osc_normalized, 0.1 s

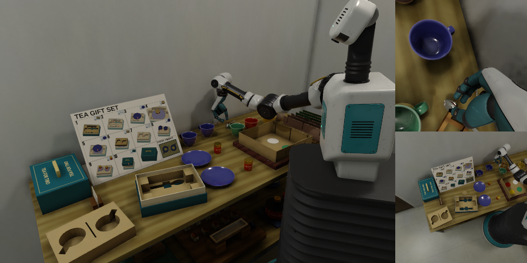R 514 -523 62, -50 1 -86, 86 -2 -50, 13, tips 16 33 125, 23 61 126, 6 61 125, -10 40 66, -22 39 59. Base. Camera 251 887 673, 26 -86 -43, -96 -27 -3

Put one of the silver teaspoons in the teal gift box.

[0.003, 0.002, -0.014, -0.002, 0.012, 0.013, 0.73, 0.000, 0.000, 0.000, 0.000, 0.000, 0.000, 0.000, 0.000, 0.000, 0.000, 0.000, 0.000, 0.000, 0.000, 0.000, 0.000, 0.000, 0.000]
